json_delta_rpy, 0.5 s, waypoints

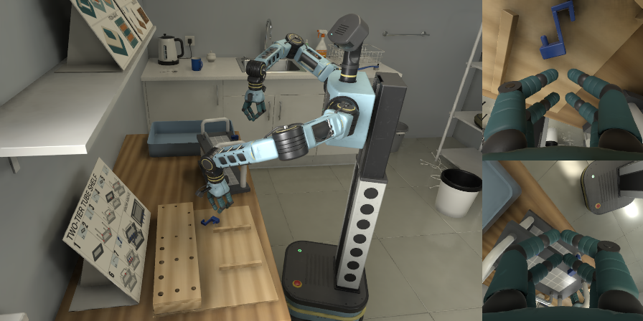R 426 -54 261, 0 0 -100, -94 33 0, 0, tips 19 -10 129, 19 5 127, -19 8 128, -19 -8 127. L 475 357 52, -11 -11 -99, 77 -63 -1, 11, tips 18 14 130, 19 -13 128, -19 -12 129, -19 12 129. Base. Camera 207 1390 859, 16 -86 -49, -98 -20 2

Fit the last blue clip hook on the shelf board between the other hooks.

{"right": {"position": {"x": 0.3, "y": 0.2, "z": -0.1}, "rotation": {"roll": -0.2, "pitch": 0.3, "yaw": 0.2}, "thumb": {"thumb_x": 0.0, "thumb_y": 23.0, "thumb_z": -14.1}, "index": {"index_x": 0.0, "index_y": -29.8, "index_z": -23.9}, "middle": {"middle_x": 0.0, "middle_y": -31.3, "middle_z": -23.8}, "ring": {"ring_x": 0.0, "ring_y": 31.3, "ring_z": -23.3}}, "left": {"position": {"x": -0.9, "y": 0.3, "z": 15.7}, "rotation": {"roll": 0.0, "pitch": 0.1, "yaw": 0.0}, "grip": 0.64, "thumb": {"thumb_x": 0.0, "thumb_y": 29.9, "thumb_z": 1.4}, "index": {"index_x": 0.0, "index_y": -30.8, "index_z": 2.5}, "middle": {"middle_x": 0.0, "middle_y": -31.9, "middle_z": 2.4}, "ring": {"ring_x": 0.0, "ring_y": 31.8, "ring_z": 2.4}}, "base": {"forward": 0.2, "left": 0.2, "turn_left": 0.0}}
